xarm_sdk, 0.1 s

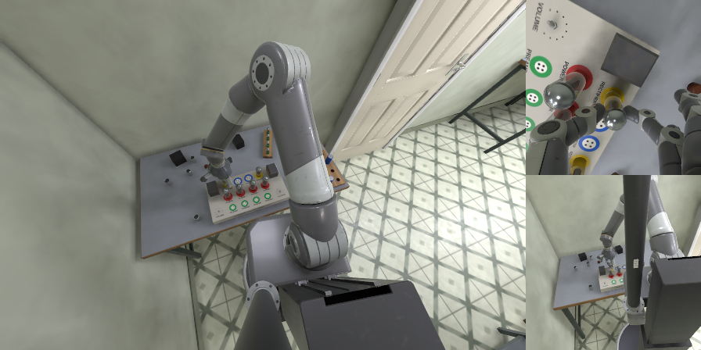R 452 277 913, 4 2 -100, 84 54 5, 24, tips 0 -23 175, 30 96 176, 0 24 177, -30 96 176. Camera 3 146 1728, 48 -7 -87, -16 -99 0
arm.set_servo_cartesian([452.1, 277.3, 913.2, 177.2, 0.2, 122.9])
arm.set_gripper_position(134)
arm.move_thumb(0.0, -23.4, 174.8)
arm.move_index(30.3, 95.8, 175.9)
arm.move_middle(0.0, 23.9, 177.1)
arm.move_ring(-30.3, 95.5, 176.0)

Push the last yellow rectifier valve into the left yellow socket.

arm.set_servo_cartesian([451.9, 276.4, 903.6, 177.3, 0.1, 122.8])
arm.set_gripper_position(53)
arm.move_thumb(0.0, 5.1, 162.0)
arm.move_index(30.3, 96.2, 175.6)
arm.move_middle(0.0, -20.8, 152.9)
arm.move_ring(-30.3, 95.9, 175.6)
